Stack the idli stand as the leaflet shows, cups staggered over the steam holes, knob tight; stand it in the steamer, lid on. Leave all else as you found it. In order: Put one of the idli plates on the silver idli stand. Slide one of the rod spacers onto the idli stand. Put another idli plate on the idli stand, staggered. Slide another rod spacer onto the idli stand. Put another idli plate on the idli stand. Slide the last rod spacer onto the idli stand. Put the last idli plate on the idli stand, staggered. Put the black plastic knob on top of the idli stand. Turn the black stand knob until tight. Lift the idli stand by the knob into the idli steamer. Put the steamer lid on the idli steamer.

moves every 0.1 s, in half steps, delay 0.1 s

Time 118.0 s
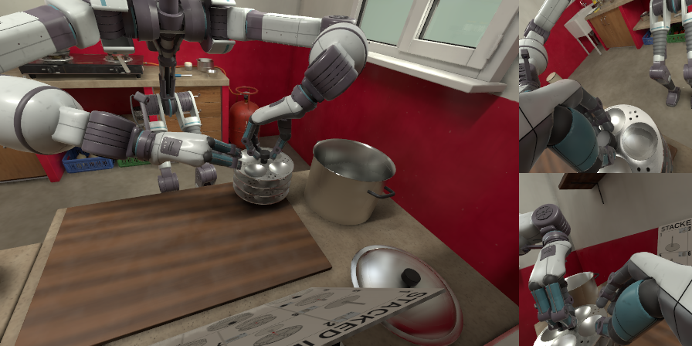C535 R490577370567554551572469438014t521541653i534575655m509575655e323543380 L512581390499600498596500472021t520461652i534421654m509420653e569515488

L498504499503616495500e437476402
L497504501501608494500t503480493i498509497m500510496
L499504502503576495500t501493498i499503499m500503499e460488446
L499502502501540494500t499500500i500499500m500499500
L502502501501516494500t499500500
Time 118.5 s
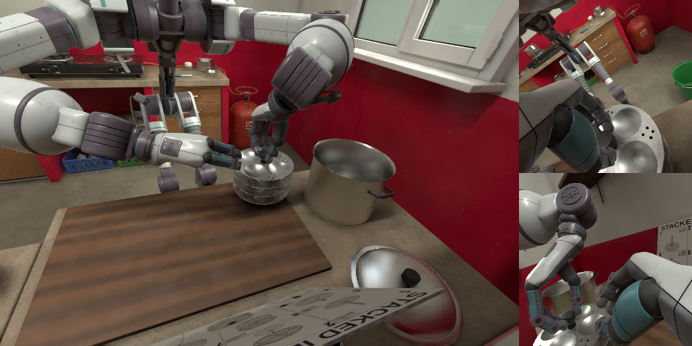C535 R490577370567554551572469438014t521541653i534575655m509575655e323544380 L512581390498600499544500410022t521463652i534420654m509421653e556513467

L502502501i500499500m500498500
L502500501501494498500t500499499i500499500
L500500500501478498500t500501499i500497500m500496500
L502500501500442500500t500507500i500493501m500493501e526506534
L503500502500406500500t501513501i500489501m500490501
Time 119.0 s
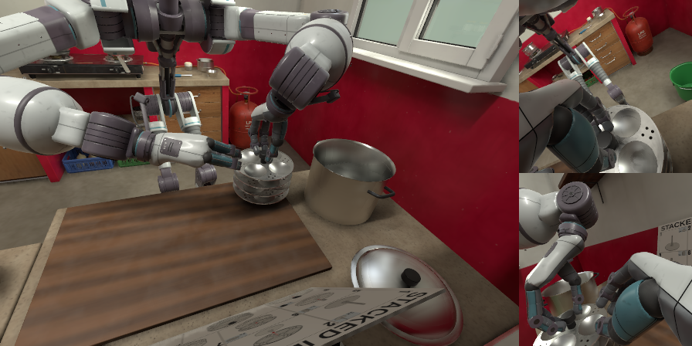C535 R490577370567554551572469438014t521541653i534575655m509575655e323544380 L511581390500600500549500413028t520466652i534418654m509417654e556512467

L507498504500384500500t501511501e559504586
L505498503499380502500t501506500e560498596
L503496502498382503500t500501500i500499500
L501498503497384505500e555490611
L501500503497388505500
